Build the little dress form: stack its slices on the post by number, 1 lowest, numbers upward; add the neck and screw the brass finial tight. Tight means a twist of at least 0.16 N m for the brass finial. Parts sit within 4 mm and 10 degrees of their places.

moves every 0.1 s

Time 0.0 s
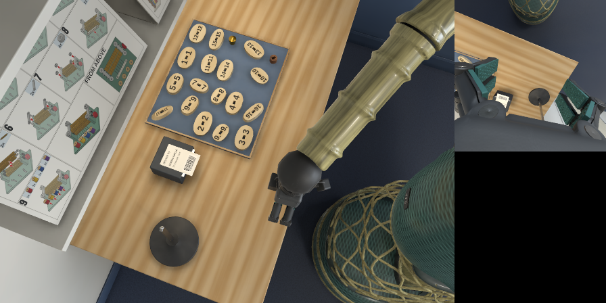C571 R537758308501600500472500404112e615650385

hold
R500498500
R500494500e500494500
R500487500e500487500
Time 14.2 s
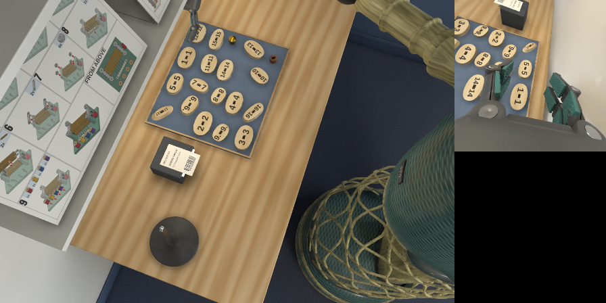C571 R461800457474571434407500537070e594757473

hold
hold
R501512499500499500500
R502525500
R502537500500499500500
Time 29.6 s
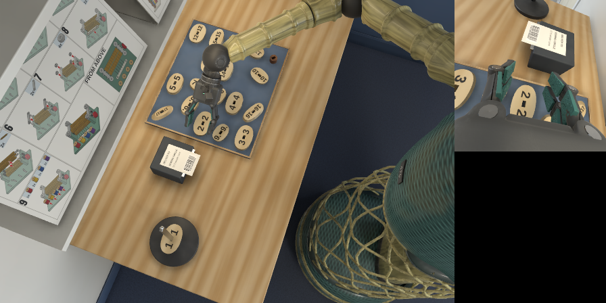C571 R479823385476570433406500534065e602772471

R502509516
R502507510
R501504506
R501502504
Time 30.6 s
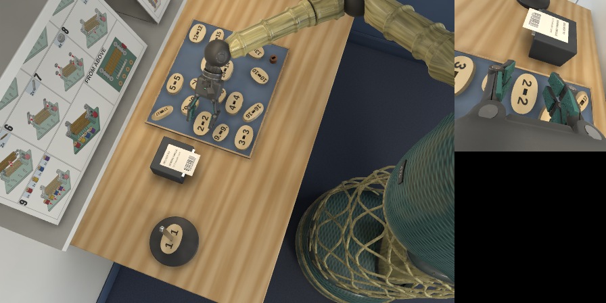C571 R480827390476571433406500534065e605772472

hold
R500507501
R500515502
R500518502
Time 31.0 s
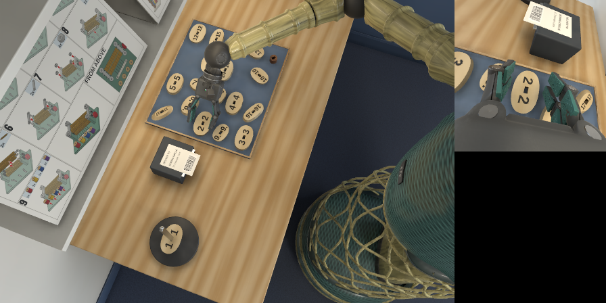C571 R480831391476571433406500534065e605773472

R500516501
R501512500
R501508499
R500505499
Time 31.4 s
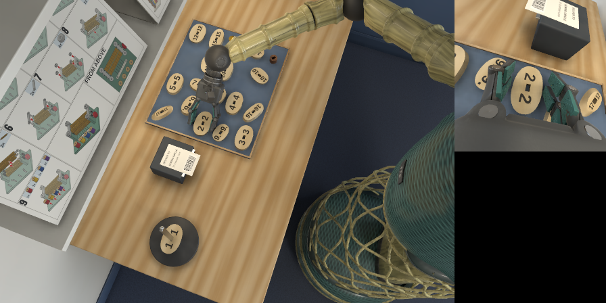C571 R480835391476571433406500534065e605775471

hold
R500501500
hold
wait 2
R500499500500500501484
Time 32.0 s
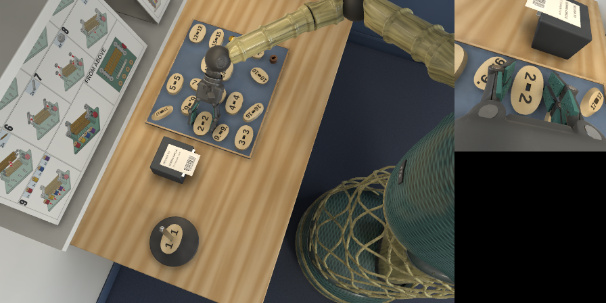C571 R480836391476571433406500534065e605776470

hold
hold
hold
R499494499
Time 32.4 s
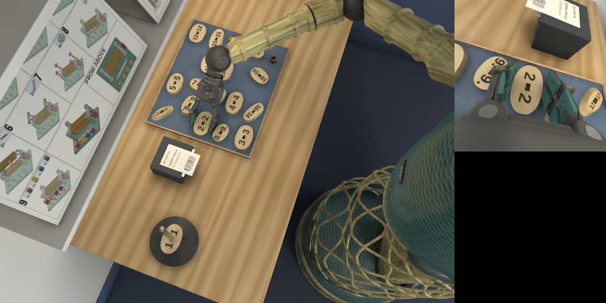C571 R480836391476570433406500534057e605776471

R500482499e500495503
R500469497e499490505
R499459492e496486505
R497456483e490486502
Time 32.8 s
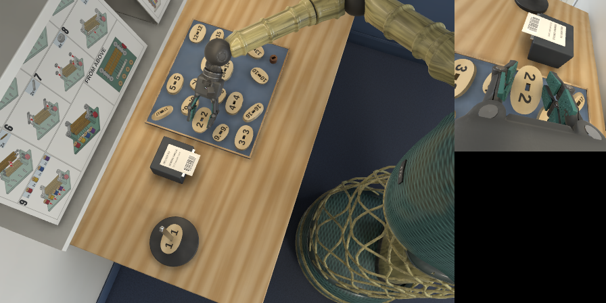C571 R479821389475570433406499534057e605772472

R495458473
R493463464
R491466458
R491468455
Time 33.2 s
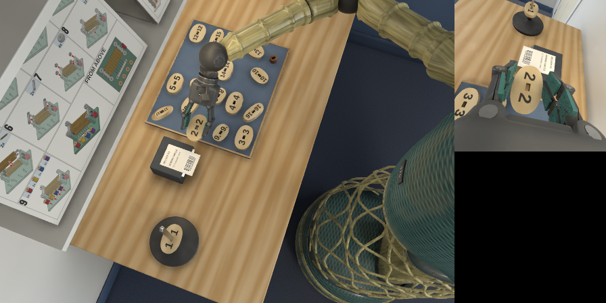C571 R476806373476571433406500534057e597766471

R491469455e472493486
R492469455e472494484
R491469455e471492483
R491469455e470488483
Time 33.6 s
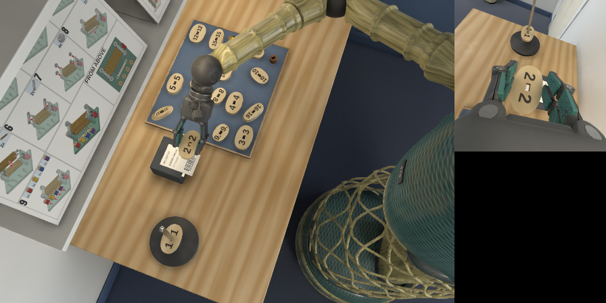C571 R472793354476571434406500534057e584763464

R491469455e470489481
R491468455e469488479
R491468456e469487478
R491468455e469486476
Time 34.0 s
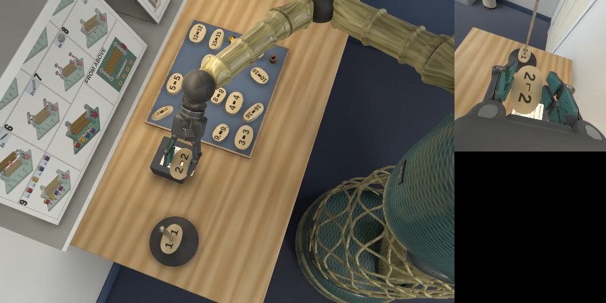C571 R468779335476571434406500534057e571757455

R492469455e470486475
R492469455e470485473
R491469455e471484472
R491473454499500500500e471484469
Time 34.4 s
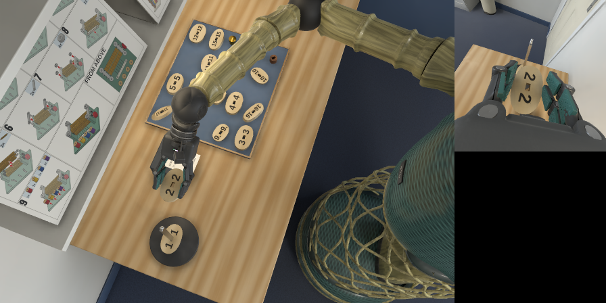C571 R464766316476571433406500534057e558750444

R491479451e472487466
R490487450e473492463
R491493451e476494464
R493499460e482495471
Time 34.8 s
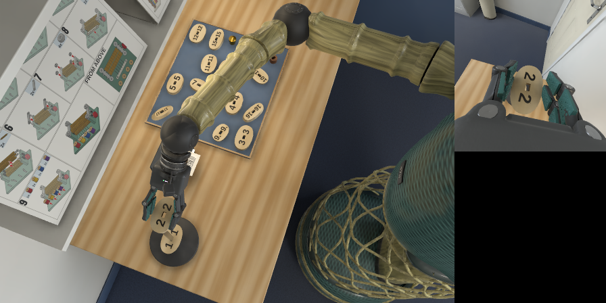C571 R460761295476570433406500533057e546746428

R495503474e489499480
R497505488e495503489
R499505496e499505496
R499503499
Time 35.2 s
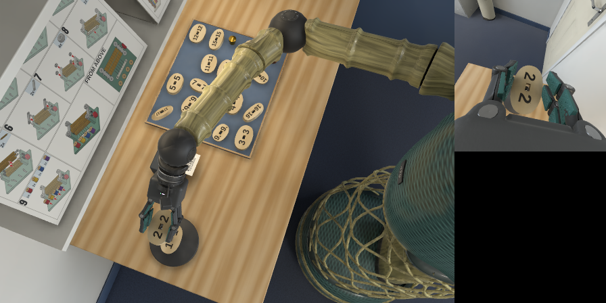C571 R459763290476570433406500534057e543746423

hold
R500500500
hold
hold
R499504499
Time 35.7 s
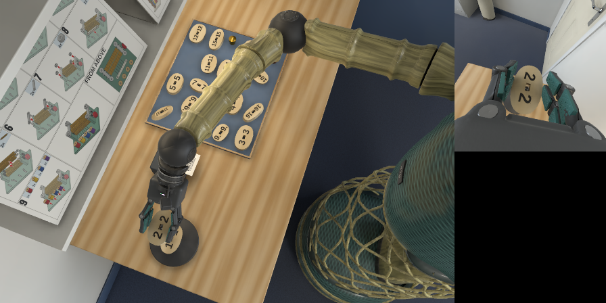C571 R459763290476570433406500534057e543747422

R498508499
R498510499
R499510500
R501510500
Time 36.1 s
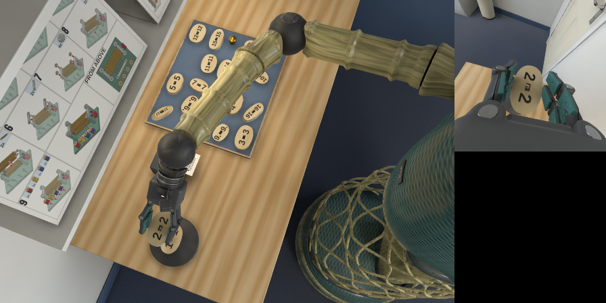C571 R458767289476570433406500534057e543749422

R501511500
R500520499
R499531499
R500540500e506522499
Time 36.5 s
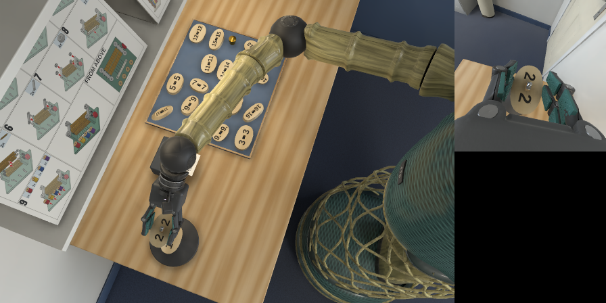C571 R458776289476570433406500534058e545753422

R500545500500501500500e507525498
R499546500e507525497
R500545500e507523497
R500547500e507523496
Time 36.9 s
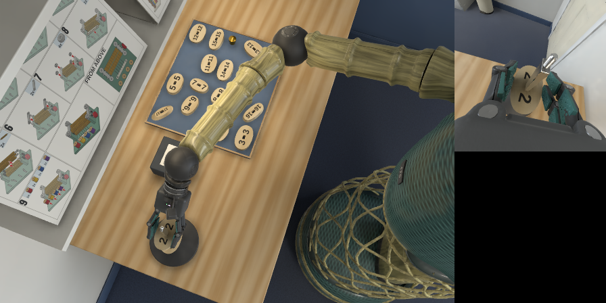C571 R458796289476570433406500534057e548763421

R499546500e507522495
R499544500e507522494
R499540500e506520494
R499531500e504515495
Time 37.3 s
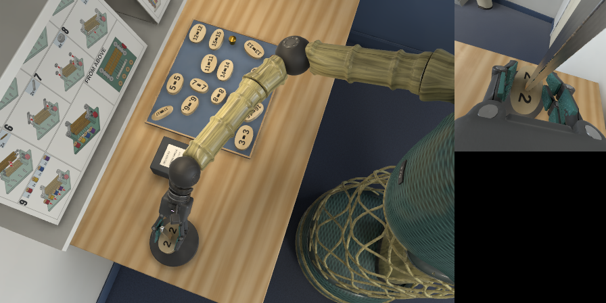C571 R458814289476570433406500534058e551773419

R499518500e503509497
R499510500
R499505500
R499502500
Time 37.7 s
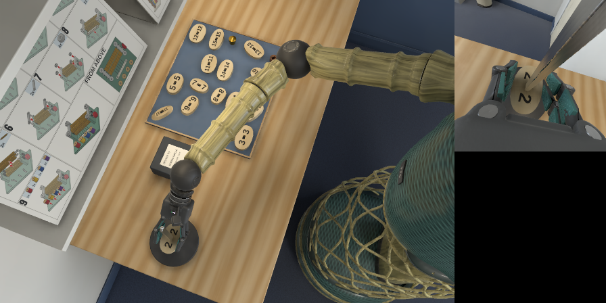C571 R458820289475570433406500534058e552775418

hold
hold
R499502500501500500513
hold
hold
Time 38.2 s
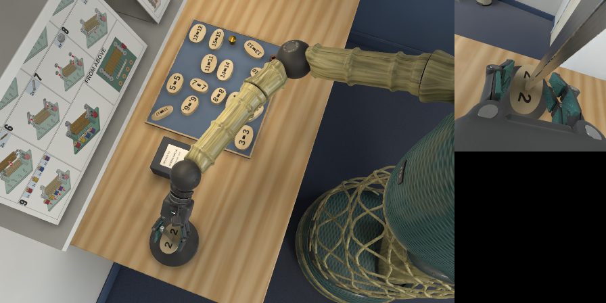C571 R458820289476571434406500534071e552775418

hold
R502496505
R506493515
R509489525
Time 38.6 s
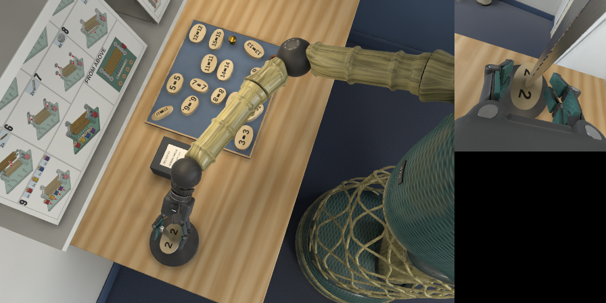C571 R459819292475571434406500535071e553774421

R513486533
R516485538e519495535
R519486541e523496537
R523489542e526496538
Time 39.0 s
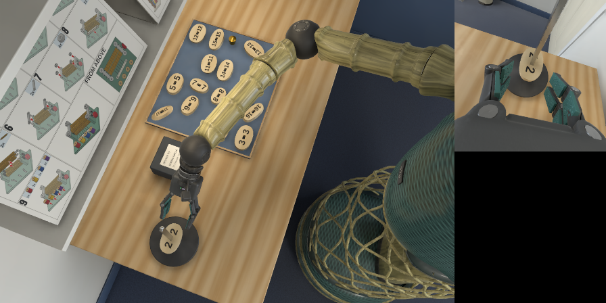C571 R466813308475571434406499535071e560772435

R527492542e530496539
R530496542e533497539
R531497542e535496538
R531498543500500499500e537496537
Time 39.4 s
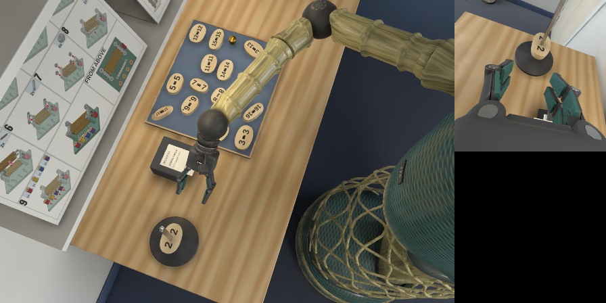C571 R478810326475571434406499535071e574770452

R532498543e539495536
R532500542e540495534
R532502542500500500500e542494532
R532505543e544494530
